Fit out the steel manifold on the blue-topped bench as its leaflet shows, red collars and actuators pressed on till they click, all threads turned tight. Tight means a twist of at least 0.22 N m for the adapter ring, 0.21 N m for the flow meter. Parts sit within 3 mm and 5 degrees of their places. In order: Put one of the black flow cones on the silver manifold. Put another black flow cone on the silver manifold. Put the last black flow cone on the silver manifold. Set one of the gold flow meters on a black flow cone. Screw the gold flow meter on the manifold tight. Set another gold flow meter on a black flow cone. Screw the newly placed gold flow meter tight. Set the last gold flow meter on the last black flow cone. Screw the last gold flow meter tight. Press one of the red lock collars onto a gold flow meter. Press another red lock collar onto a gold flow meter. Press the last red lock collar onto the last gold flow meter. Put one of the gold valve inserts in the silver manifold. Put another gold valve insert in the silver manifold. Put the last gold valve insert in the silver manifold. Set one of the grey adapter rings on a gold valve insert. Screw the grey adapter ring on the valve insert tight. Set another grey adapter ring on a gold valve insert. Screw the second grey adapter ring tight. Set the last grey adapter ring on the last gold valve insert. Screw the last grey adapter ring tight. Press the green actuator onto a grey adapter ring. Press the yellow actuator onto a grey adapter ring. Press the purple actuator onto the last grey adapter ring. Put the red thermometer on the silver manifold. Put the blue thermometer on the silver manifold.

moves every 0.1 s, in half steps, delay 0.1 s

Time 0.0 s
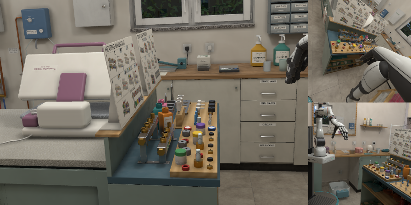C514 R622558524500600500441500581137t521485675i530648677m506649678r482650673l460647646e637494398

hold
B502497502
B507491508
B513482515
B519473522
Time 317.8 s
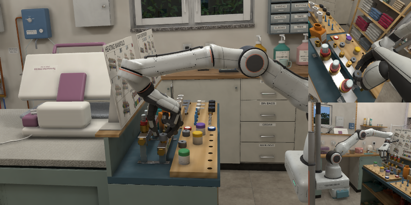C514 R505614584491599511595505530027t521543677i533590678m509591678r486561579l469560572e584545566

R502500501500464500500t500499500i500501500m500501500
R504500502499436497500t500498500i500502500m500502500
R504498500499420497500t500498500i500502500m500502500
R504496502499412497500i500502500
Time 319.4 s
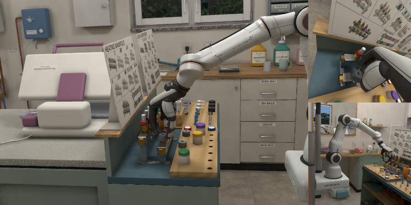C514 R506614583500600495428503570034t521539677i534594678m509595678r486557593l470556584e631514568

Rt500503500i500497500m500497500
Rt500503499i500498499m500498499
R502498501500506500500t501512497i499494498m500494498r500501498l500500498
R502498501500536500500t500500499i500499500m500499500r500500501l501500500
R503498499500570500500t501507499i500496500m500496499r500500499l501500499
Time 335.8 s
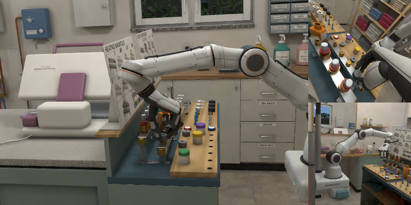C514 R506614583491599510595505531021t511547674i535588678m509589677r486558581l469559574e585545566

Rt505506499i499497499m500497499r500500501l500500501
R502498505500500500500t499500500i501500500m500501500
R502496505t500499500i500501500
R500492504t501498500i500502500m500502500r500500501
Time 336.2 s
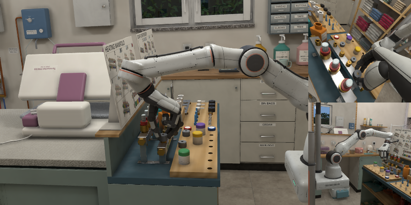C514 R506614583491599510595505532024t509545675i535590678m509591678r486558582l469559574e585545566

R500474504499498502500t502498500i500502500m500502500
R505456504500496500500t503494501i500505500m500505500r500499502l501499502
R513450510501482498500t506492501i499506500m500506500r500499503l501497504
R521462517500464496500t507493501m500504500l500499503
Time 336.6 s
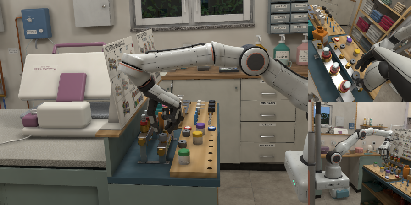C514 R506607585491599510593505538035t513540675i535595678m509596678r486557584l469558576e587543565

R529484523500450496500t507496501i499502500r500501506l501497505
R532508527500442494500r500500506l501498504
R533520525500438494500t503500501r500500505l501498504
R533522525499438493500r500500503l501500503
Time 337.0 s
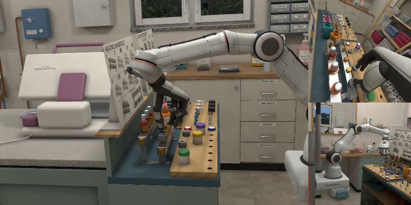C514 R511607589492600505573502568041t520536676i534597678m509598678r486557590l470555581e597532565

R535522525499438493500t501500500r500500503
R534522527500438494500l500501502
R534522527500438494500
R535524525500438494500
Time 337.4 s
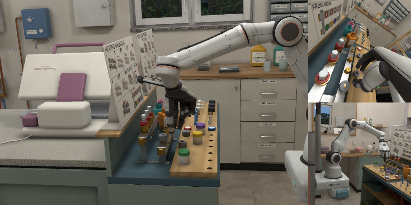C514 R519613595497600500528501596040t521536677i534597678m509597678r486557593l470555584e616519566

R533530525500440494500
R529536523502448496500
R520538515501468498500
R509534504500488500500
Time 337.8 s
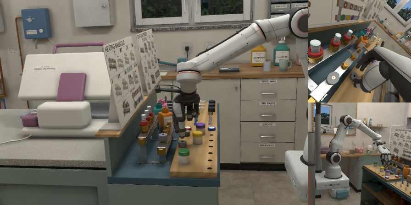C514 R525621600500600499491501600041t521536677i534597678m509597678r486557594l470556584e628515568

R504522502
hold
hold
hold
R501510498
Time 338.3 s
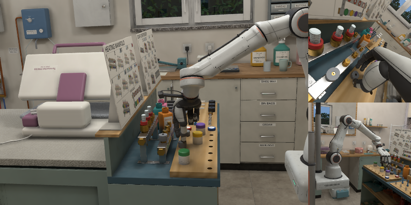C514 R525623600500600500490500600041t521536677i534597678m509597678r486557594l470556584e627515568

R501522498
R502528501501500498500
R502522501
R502512501
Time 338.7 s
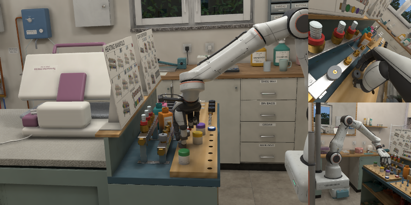C514 R525628600501600500490500600041t521536677i534597678m509597678r486557594l470556584e624516568

hold
hold
hold
Rt500503500i500497500m500498500
Rt500505500i500495500m500495500
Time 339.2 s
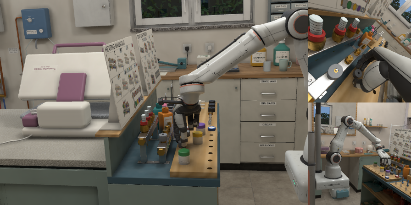C514 R525629600501600500490500600040t521536677i534596678m509597678r486557594l470556584e624516568

R502498501500502500500
Rt500504500i500495500m500495500
R500498500499502502500t500504500i500495500m500495500
Rt500504500
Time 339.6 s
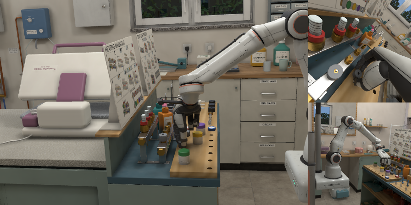C514 R525629600501600500491500600029t521541677i534590678m509591678r486557594l470556584e624516568

R502498501500502500500t501506498i499498499m500498499r500500499l500500499
Rt502513496i499495498m500496497r500500496l501500496
R502498501500502500500t502516495i498493498m500494497l501501496
R502492501t501516495m500493497r500500496l501501496
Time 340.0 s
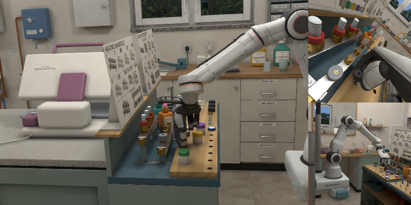C514 R525629600501600500493500600026t522544676i534590678m509591677r486557590l470556581e624516568

R503474499t501516495i498491497m499492497r500500496l501501496
R500454500500498500500t501516496r500500496
R489436500500486500500r500501496l500501497
R475426498500472500500r499501496l500501497
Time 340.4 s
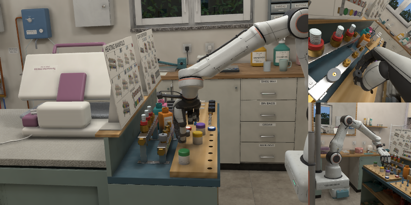C514 R524622599501600500491500600025t521544676i533590678m508590677r486557586l470557578e626515568

R458424496500456500500
R448428495500442500500r499501496l500501497
R443438496500438500500
R448450495499444502500
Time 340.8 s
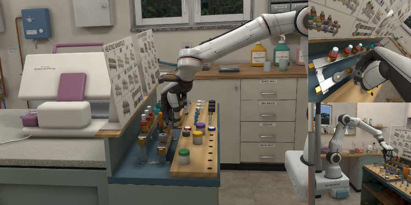C514 R513605598502600500451501587025t521544676i533590678m508590677r486558581l469559574e632513569

R468486498498466504500r500502498l500501499
R489516500
R502520501
R504506502501500503500
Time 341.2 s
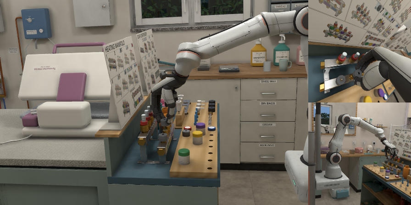C514 R508606598501600500438501579025t521544676i533590678m508590677r486560580l469560573e632513570

hold
hold
R502508501497500501500
R502516501497500503500
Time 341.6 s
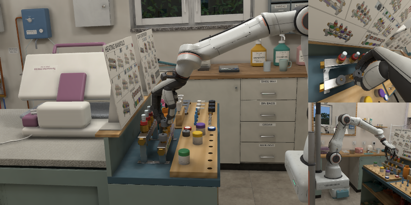C514 R508606598501600500438500578025t521544676i533590678m508590677r486560580l469560572e632513570

R501520503497500503500
R504516502
R504516502499500502500
R502516501t500516495r500501499
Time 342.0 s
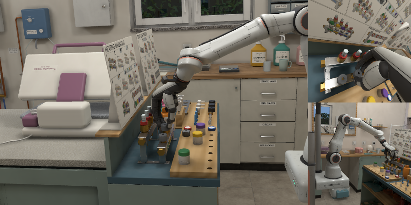C514 R508610598499600498438501578025t521544676i533590678m508590677r486560580l469560572e632513570

R502520501
R502520501
R503512499
hold
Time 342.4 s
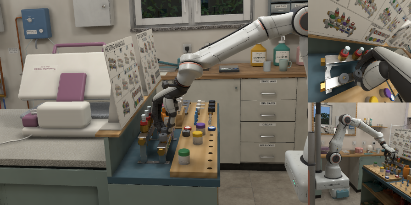C514 R508614598499600498438501578025t520544676i533589677m508590677r486561579l469560572e631514570

hold
R502500501497534501500
R502502501497570501500
R503502499497584503500
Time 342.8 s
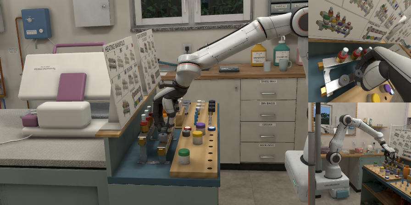C514 R508614598498600497452501588025t520544676i533589677m508590677r486561579l469560572e629514570

R503502499496588505500
R504502500496588505500
R504502500496590505500
R503502497498590506500
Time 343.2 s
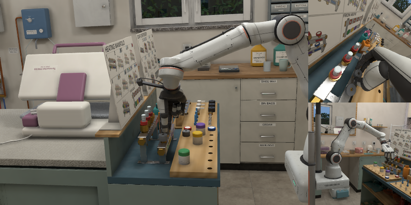C514 R508614598490600499525503597025t520543676i533589677m508590677r486561579l469560572e611522567

R503502497498588504500
R503504497498586504500
R502504496498584504500
R502502496499582502500
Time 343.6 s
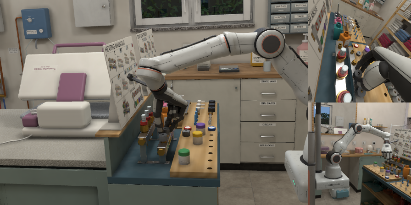C514 R508614598488599508579505561025t520543676i533589677m508590676r486561579l469560572e595534569

R502504496497572501500
R502504496497544501500
Ri499492498m500494499
R502502496497502501500
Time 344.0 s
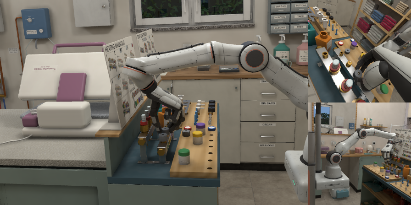C514 R508614598491599512595505530025t520543676i533589677m508590676r486561579l469560572e587542571

hold
Rt501513497i499494499m500495499
R503502499497498501500t500504499i500498499m500498499
Rt500499500i500501500m500501500
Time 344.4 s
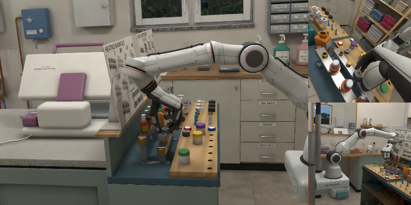C514 R508614598491599511595506530026t521543676i534589678m508590677r486561579l469560572e587542572

R501502498500496500500t500499500
R502502496500490500500t500499500i500502500m500502500
R503498499500462500500
R504494502501432498500
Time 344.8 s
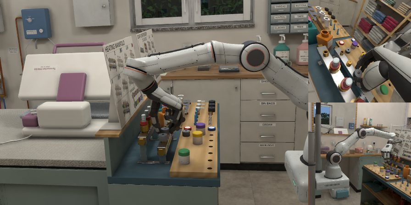C514 R508615598490599509590505543030t521541676i534592678m508592677r486561579l469560572e590539570

R504490500499412497500i499500500
R502490501498406495500
R502490501500404496500
R501492503500404496500i500498500
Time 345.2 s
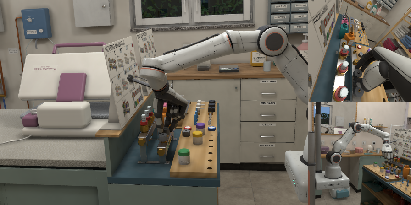C514 R508614598490600500542504591031t521541676i533593678m508592677r486561579l469560572e606525567

R502492501502404494500
R502492501502404494500m500499500
R502494501502406496500i500498499
R502496501500410500500
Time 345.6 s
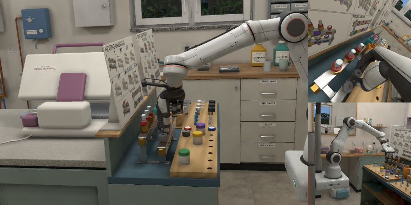C514 R508614598497600496481503598031t521541676i534592678m508593677r486561579l469560572e619518568

R503496499501416503500
R504494502500430504500
R504494502500458504500
hold
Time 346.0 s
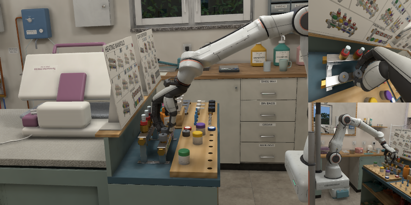C514 R509614598500600495429503570030t521541676i534592677m508592677r486561579l469560572e633513571

hold
Rm500498500
Rt501501501i500501501m501501501r500496515l501496512
Rt501502500m501500500
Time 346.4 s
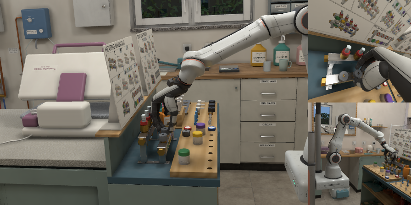C514 R508613598499600495429503570030t521541676i534592678m508593678r486559582l469558575e633513571

R502498501500506500500t501511497i499496499m500496498r500498509l501498507
R503498499500534500500t502520494i498491497m500491496r500501497l501501497
R501498498500562500500t501514496i499493498m500493498r500500496l501501496
R500498500499582502500m500493498r500500496l501501496
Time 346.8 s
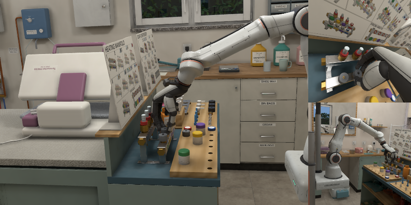C514 R509613598497600495448503585025t521545675i533591677m509592677r486557589l470557580e629514570

R500498500499590502500t502515496i499492498m499492498r500501496l501501497
R501498498499594502500t503517495i498491498m499491497r500501496l501501497
R503500499498596504500i498492498r500501496l500501497
R503500499498598506500t502517495i499490497m500490496r499501496l500501497
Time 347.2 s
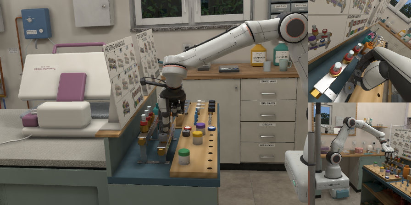C514 R508613598491600498516503599025t521545676i533591678m508592677r486558584l470558576e614521567

R503500499500596504500t502516495i499491497m500491497r499501496l500501497
R503500499501596503500t501515496i499491498l500501497
R501500498498592504500t501515496i498493498m500492498r500502498
R501500498497588503500t501514496m500493498
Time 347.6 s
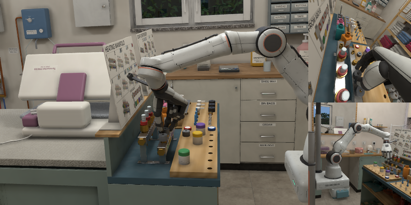C514 R508613598488599507577505563025t521545676i534590678m509591677r486559580l469559573e596533568

R501502498497578501500t501513497r500502499
R501502498498548499500t501512497i499494498m500494498
Rt501511497
R503502499497502501500t501511497i499495499
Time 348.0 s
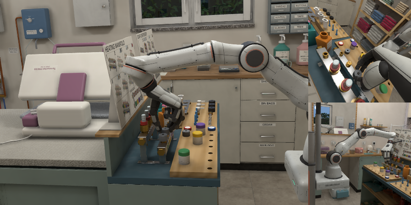C514 R508613598491599511595505531025t521545676i534591678m509591677r486561580l469559572e587542571

Rt501510497m500495498
hold
Rt500508498i499496499m500496499
Rt500503500i500499500m500499500
R503500499500492500500t500499500i500501500m500501500
R503500499501464498500t500499500i500501500m500501500
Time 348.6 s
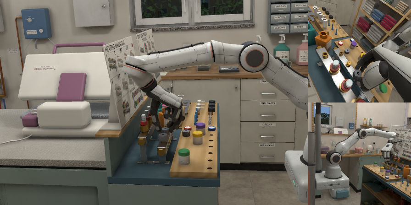C514 R508613598490599510595506531026t522544676i534591678m509591677r486561580l469559572e587542572

R504500500501432498500t500498500i500502500m500502500
R504498502499416497500
R503496503500408496500
R503494503500404496500
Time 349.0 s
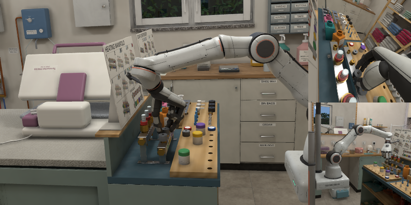C514 R508614598489599504567504574031t522542676i534593678m509594677r486561580l469559572e600529568

R504494502500404496500
R502494501500402494500t500499500m500499500r500499501l500499501
R502496501502402494500
R502496501502404496500
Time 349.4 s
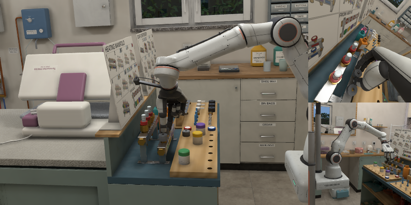C514 R508614598494600497509503600031t522541676i534594678m509594677r486560580l469559572e614520568

R504494502502408501500
R504494502501414503500
R504494502501426503500
R501496503500458504500
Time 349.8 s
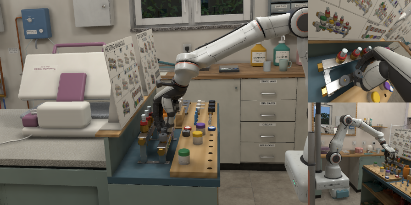C514 R509614598500600496438504578032t522541676i534594678m509594678r486559581l469558573e631513570

R501496503498486504500
hold
hold
Rt500502500i500497500m500500501r500498513l501497512
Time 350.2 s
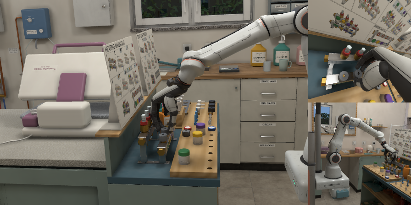C514 R508613598500600495428503570032t522541676i534594678m509594678r486559581l469558573e633513571

R502498501500508500500i500498500m500499500l501497511
R503498499500534500500t500511497i499494498m500495498r500499507l501499507
R503500499500562500500t501518495i499491497m500490496r500501496l501501497
R501500498499582502500t502517495r500500496l501501496
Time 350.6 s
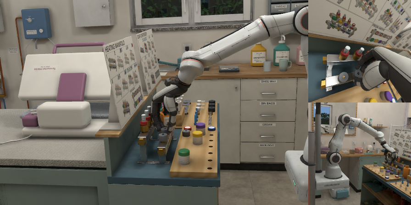C514 R508613598498600495442503581026t521545676i534591678m509593678r486558592l470556583e629514570

R502498501499590502500t502517496i498490498m499490497r500500496l501501496
R502498501499596502500t502517495r499501496l501501497
R503500499498598504500r499501496l501501497
R503500499500598504500t502515495i499492497m500493497r500501496l500501497
